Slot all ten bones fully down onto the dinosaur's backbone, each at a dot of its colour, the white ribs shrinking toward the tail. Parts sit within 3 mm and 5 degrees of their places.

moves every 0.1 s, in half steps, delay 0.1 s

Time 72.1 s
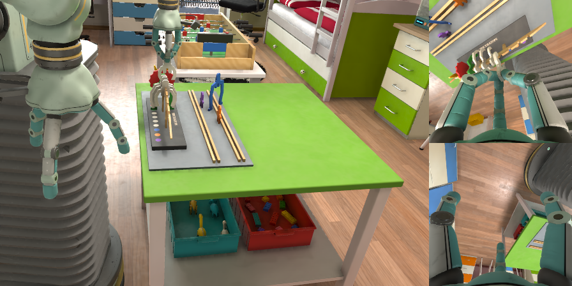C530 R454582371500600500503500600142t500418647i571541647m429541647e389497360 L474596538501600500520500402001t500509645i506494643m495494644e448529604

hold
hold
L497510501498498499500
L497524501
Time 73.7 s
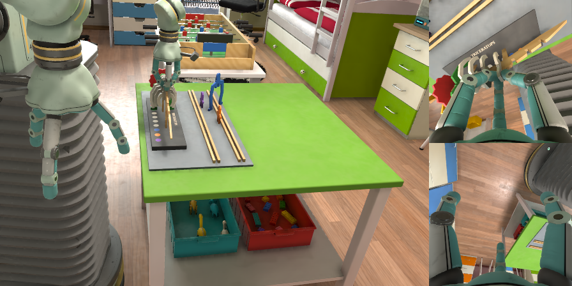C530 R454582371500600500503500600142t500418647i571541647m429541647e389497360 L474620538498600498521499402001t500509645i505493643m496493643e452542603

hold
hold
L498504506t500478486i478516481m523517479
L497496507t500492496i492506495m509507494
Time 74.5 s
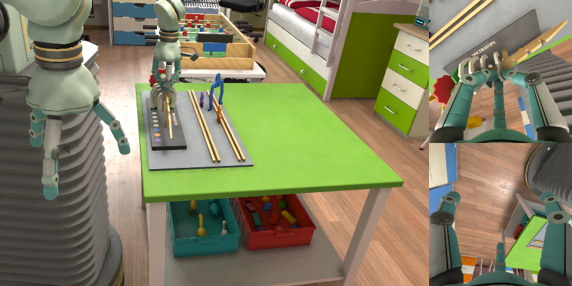C530 R454582371500600500503500600142t500418647i571541647m429541647e389497360 L474619538498600498521499402005t500511646i507492643m494492644e452542604

L497482503t500507500i506498501m493497501
L499470502t500508501i507499503m491498502
L505460509500498500500t500507501i507499503m492499502
L514456519500494500500t500503501i505499502
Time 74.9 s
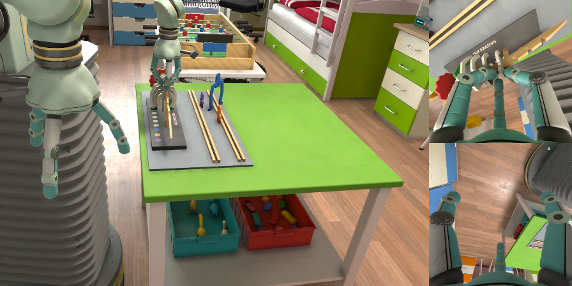C530 R454582371500600500503500600142t500418647i571541647m429541647e389497360 L474618539498600498521499402015t500517645i511490644m489490645e451541604

L533460544500484500500m497500501
L554466568500472500500t500499500i502500500
L571476588502464501500
L580484599503458499500i501500500
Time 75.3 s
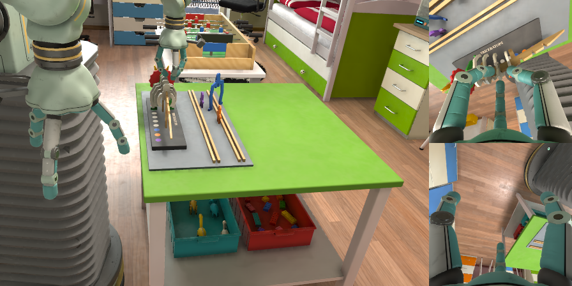C530 R454582371500600500503500600142t500418647i571541647m429541647e389497360 L480610546498600498530499405025t500521647i517489646m483490647e447538607

L583492602503456499500
L585496603503456499500
L583500602503456499500
L583502602502456496500
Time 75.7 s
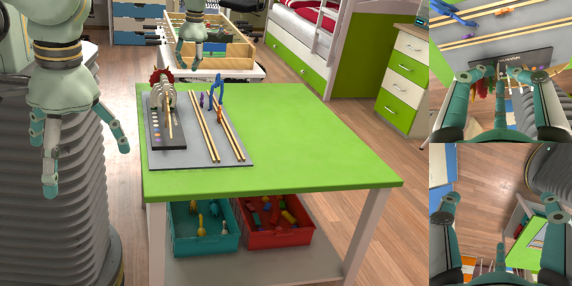C530 R454582371500600500503500600142t500418647i571541647m429541647e389497360 L495608563498600499554500416025t500521646i518490646m483490647e444538611

L583508602502456496500
L580512599503458497500
L569520583503466497500
L554526564503474497500
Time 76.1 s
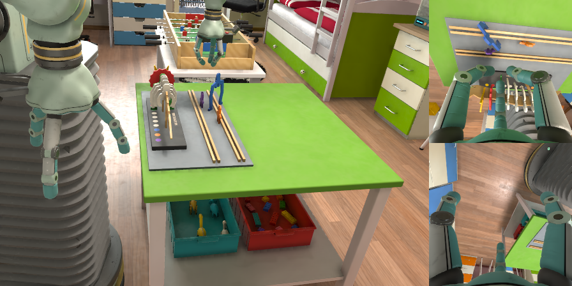C530 R454582371500600500503500600142t500418647i571541647m429541647e389497360 L508610579499600499572500431025t500521646i518490646m483490647e446540609

L531530539
L512528518501494498500
L502518505
hold
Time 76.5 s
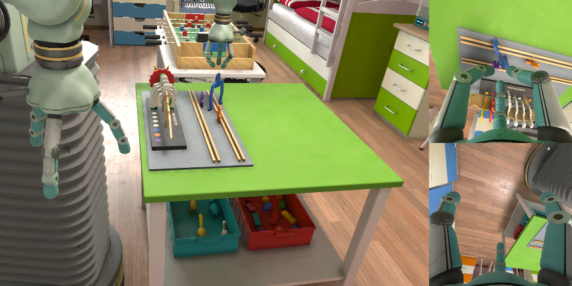C530 R454582371500600500503500600142t500418647i571541647m429541647e389497360 L517615590500600500582500442025t500521646i518490646m483490647e449544606

L498500499
hold
hold
hold
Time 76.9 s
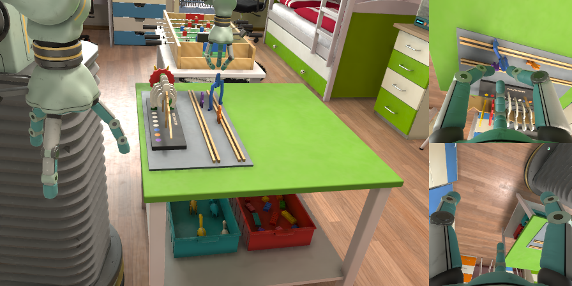C530 R454582372500600500503500600142t500418647i571541647m429541647e389497360 L517617590501600500582500443025t500521646i518490646m483490647e449545606

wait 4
L496504498
L496514498
L496528498499500502500
L498536499t500496500i497502500m503502500
L498534499i496502500m504503500
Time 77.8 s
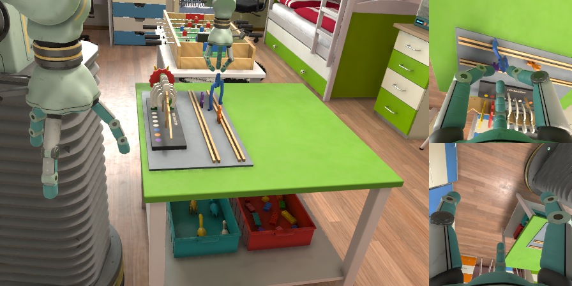C530 R454582371500600500503500600142t500418647i571541647m429541647e389497360 L517618590501600500582500443025t500521646i518490646m483490647e449546606

L498526499t500495500i496502500m504503500
L498514499t500495500i496502500m505503500
Lt500496500i496502500m505503500
Lt500495500i496503500m505503500
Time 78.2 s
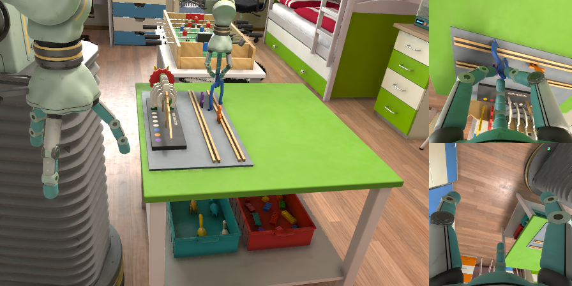C530 R454582371500600500503500600142t500418647i571541647m429541647e389497360 L517625590500600500582500443015t500515646i514492647m487492647e450549606

L497496501t500495500i496503500m505503500
L497486501t500501500i496503500m500500499
L496470498i495503500
L492450492500502500500t500501499i494504499
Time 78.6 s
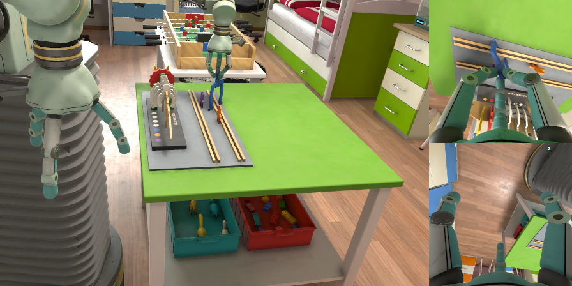C530 R454582371500600500503500600142t500418647i571541647m429541647e389497360 L517624590500600500582500443009t500513648i511493647m490494648e450549606

L487432484500506500500t500491496i492505495m509506495e496460500
L473416467500516500500t500478488i479513483m524514484e487448505
L461406447500524500500t500468479i470519469m534520470
L448404433500532500500t500467477i468521466m534521466
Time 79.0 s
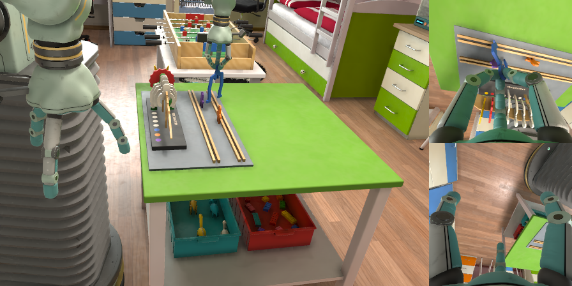C530 R454582372500600500503500600142t500418647i571541647m429541647e389497360 L516614587500600500580500439002t500512646i505496646m494495645e448542607

L445406425500534500500t500469478i467520465
L440410421500536500500
L439414418499534502500
L437418413499534502500
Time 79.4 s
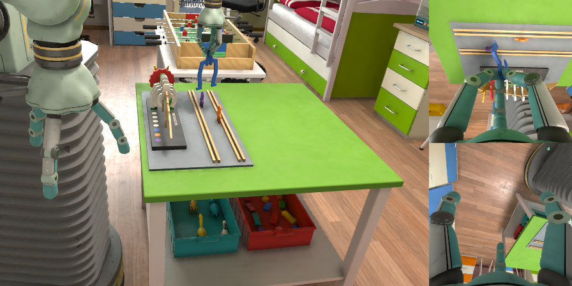C530 R454582371500600500503500600142t500418647i571541647m429541647e389497360 L506597574501600500566500425000t500511646i505496645m495495644e444532608

L436424410499534502500
L433432407500536500500
L429440405500536500500
L426452402499536502500
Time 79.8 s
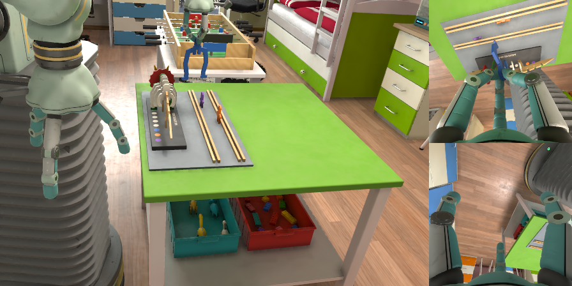C530 R454582371500600500503500600142t500418647i571541647m429541647e389497360 L495584558501600500548500412000t500511646i505496645m495495644e443524606

L425466399499534502500
L430486403499532502500
L437502413499526502500
L452510434499518502500
